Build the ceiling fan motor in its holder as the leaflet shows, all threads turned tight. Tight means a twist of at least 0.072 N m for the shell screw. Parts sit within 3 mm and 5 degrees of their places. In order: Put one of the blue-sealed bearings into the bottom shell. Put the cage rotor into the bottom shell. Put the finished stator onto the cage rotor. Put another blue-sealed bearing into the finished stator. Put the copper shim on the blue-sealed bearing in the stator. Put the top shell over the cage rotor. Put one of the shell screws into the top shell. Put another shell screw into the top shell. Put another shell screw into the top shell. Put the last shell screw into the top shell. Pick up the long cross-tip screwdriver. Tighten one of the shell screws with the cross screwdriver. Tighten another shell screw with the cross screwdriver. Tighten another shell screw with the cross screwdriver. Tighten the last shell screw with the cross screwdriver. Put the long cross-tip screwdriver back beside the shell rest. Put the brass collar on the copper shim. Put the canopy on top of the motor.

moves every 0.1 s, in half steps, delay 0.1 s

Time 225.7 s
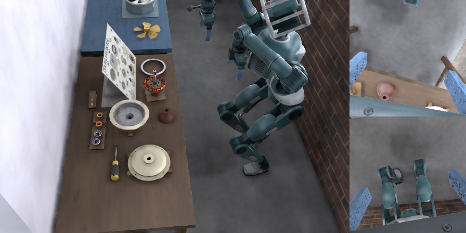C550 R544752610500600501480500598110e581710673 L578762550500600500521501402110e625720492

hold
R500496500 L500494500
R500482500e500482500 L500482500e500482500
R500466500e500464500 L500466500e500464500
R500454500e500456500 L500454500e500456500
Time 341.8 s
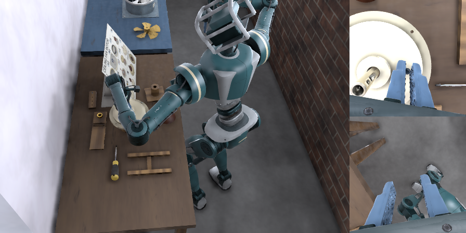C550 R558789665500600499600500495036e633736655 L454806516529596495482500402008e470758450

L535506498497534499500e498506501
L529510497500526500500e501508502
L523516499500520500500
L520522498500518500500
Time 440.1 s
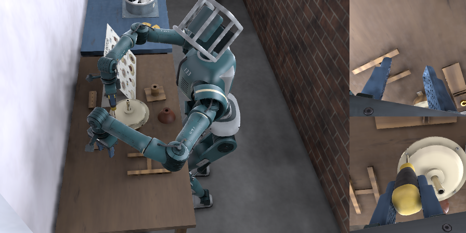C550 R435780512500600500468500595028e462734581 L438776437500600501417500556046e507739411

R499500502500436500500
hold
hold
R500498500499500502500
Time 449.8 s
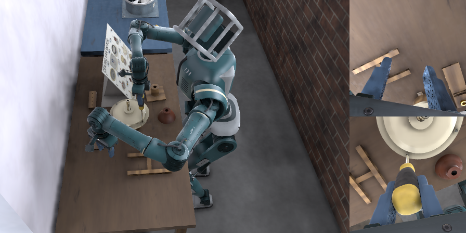C550 R468781514501600501525499597028e461734588 L438776437500600501417500556046e507739411

R497508498499614502500
R497508498499612502500e507476505
R496508499500612500500
R496508499500614500500
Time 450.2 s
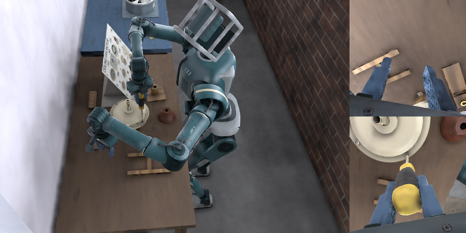C550 R468781514500600500589500545028e463730589 L438776437500600501417500556046e507739411

R496508499500614500500
R497508500500614500500
R497508500499614502500
R497508500500614500500
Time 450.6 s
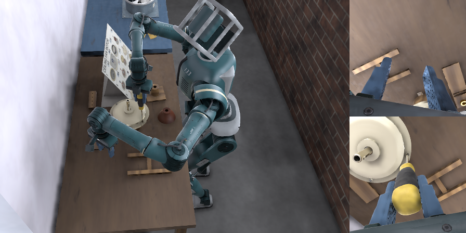C550 R467781514500600500592500461028e464725589 L438775437500600501417500556046e507739411

R496508502500612500500
R498510503500612500500
R498510503500614500500e514468500
R499510502500614500500e516466499
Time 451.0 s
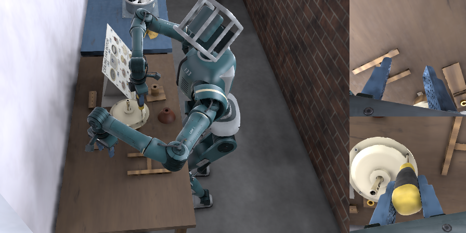C550 R467781514500600500532500405028e466720589 L438775437500600501417500556046e507739411

R499510502500606500500
R499510502500566500500
hold
R500510500499504502500
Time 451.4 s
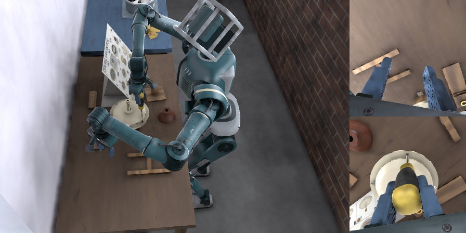C550 R466781515500600500463500407028e469714589 L438775437500600501417500556046e507738411

hold
hold
R498500499500492500500
R498492499499478502500
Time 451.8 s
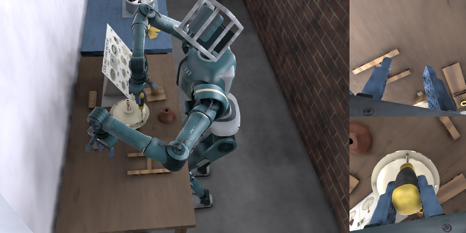C550 R467781515500600500461500408028e469714589 L438775437500600501417500556046e507738411

R498490499499444502500
R500494497499408502500
R500500497502392501500
R501500498502390501500
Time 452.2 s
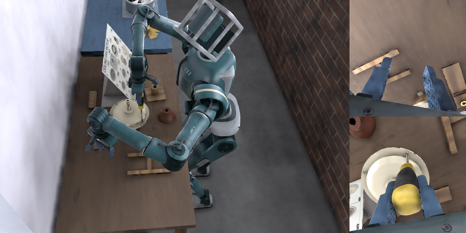C550 R466779515500600500502500400028e468717590 L438775437500600501417500556046e507738411

R502500497499390502500
R502500497499390502500
R503500500502390501500
R503500500502390501500
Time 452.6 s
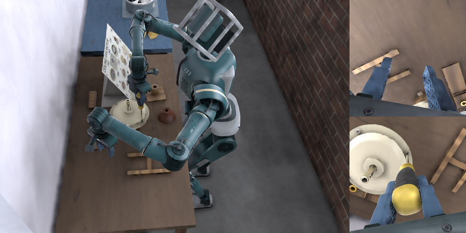C550 R467779514499600500576500435028e465723589 L438775437500600501417500556046e507738411

R503500500500390500500
R503500500500390500500
R503500500502390501500
R502500501500390503500
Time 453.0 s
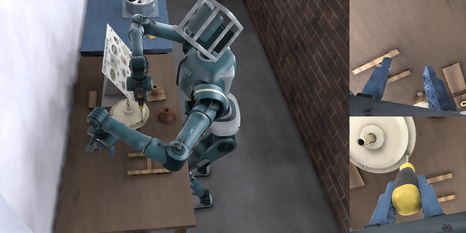C550 R467779514500600500599500514028e463728589 L438775437500600501417500556046e507738411

R503500502500390500500
R500500503500390500500e497512500
R502500501502390501500
R500498503500390503500
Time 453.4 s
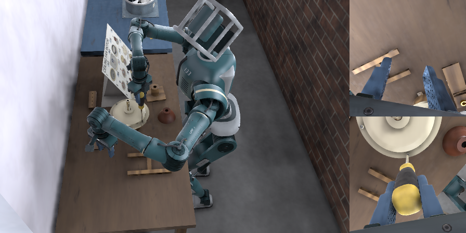C550 R468779514500600500556500583028e462732589 L438776437500600501417500556046e507739411

R500500503500390500500
R500500503500390500500
R499500502502390501500
R499500502500390503500
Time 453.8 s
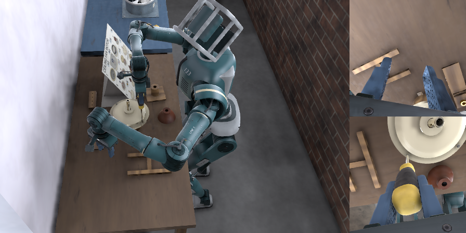C550 R468779515500600500475500597028e461736589 L438776437500600501417500556046e507739411

R499500502500390503500
R496500502502398501500
R497500500500436500500
R500500500500478500500
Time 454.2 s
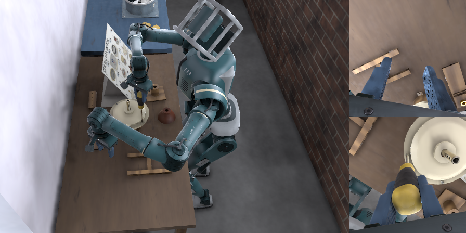C550 R467779515499600500412499548028e460739588 L438775437500600501417500556046e507739411

hold
hold
R503506500
R504512501500508500500
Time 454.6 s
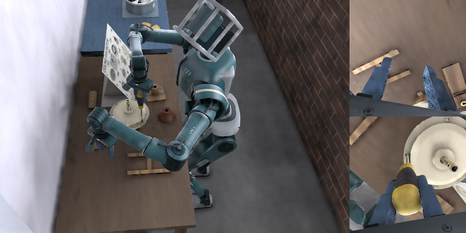C550 R467779515499600500408500539028e460740588 L438776437500600501417500556046e507739411

R504510501500548500500
R503510500500590497500
R501510498500610497500
R501510498500614497500
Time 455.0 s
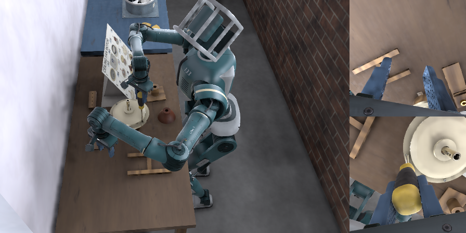C550 R468780515498600500427499568028e460739589 L438775437500600501417500556046e507739411

R502510497500616497500
R502510497498616496500
R501510496497614498500e503484502
R501510496497614498500
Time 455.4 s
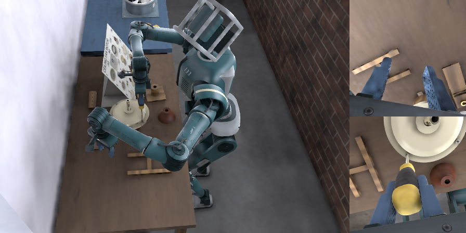C550 R468780515499600500505500600028e461736588 L438776437500600501417500556046e507739411

R500510497497614498500
R498510496497614498500
R498510496497616498500
R497510498498616499500
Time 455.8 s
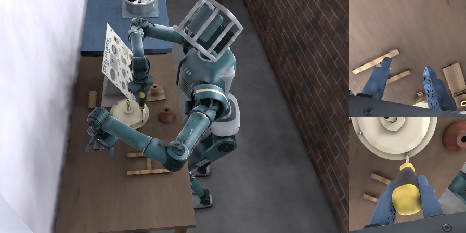C550 R468780515499600500579500561028e462731589 L438775437500600501417500556046e507739411

R497510498498614499500
R496510499498614499500
R496510499498616499500
R496510499498616499500
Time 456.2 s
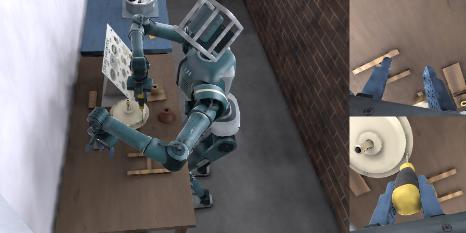C550 R468780514500600500598500480028e463728589 L438775437500600501417500556046e507739411

R497510500500614500500e509472504
R496510502499614502500
R498510503499614502500
R498512503500616500500
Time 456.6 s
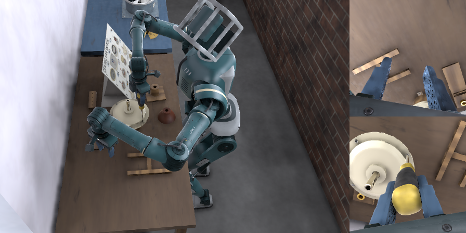C550 R467780514500600500548500412028e465722589 L438775437500600501417500556046e507738411

R498512503500616500500
R498510503500606500500
R498504503500560500500
R497496500501506498500
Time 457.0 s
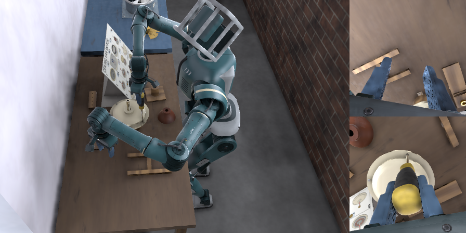C550 R467780515500600499466499406028e468716590 L438775437500600501417500556046e507738411

R498496499502452501500
R500496497502410501500
R500498497500392500500
R500500497500388500500
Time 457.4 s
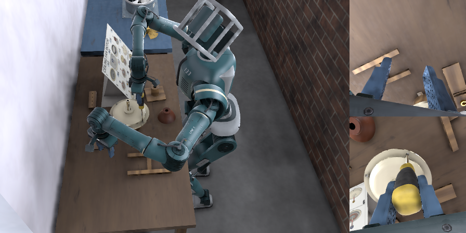C550 R467779515500600500495500400028e467718589 L438775437500600501417500556046e507738411

R501500498499388502500
R502500497499388502500
R503500500499388502500
R503500500500388500500
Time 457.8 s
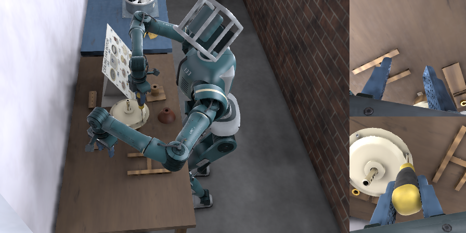C550 R467779514500600500572500431028e464725589 L438775437500600501417500556046e507738411

R503500500502388501500
R503500500500388500500
R503500500499388502500
R502500501499388502500e497512500
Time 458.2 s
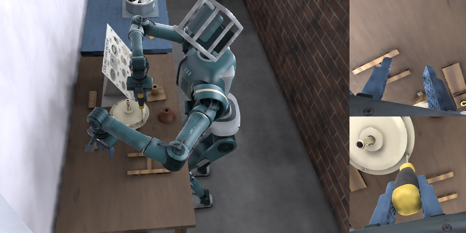C550 R467779514500600500600500499028e462730589 L438775437500600501417500556046e507738411

R502500501502388501500
R502500501502390501500
R502500501500388500500
R500500503500388500500
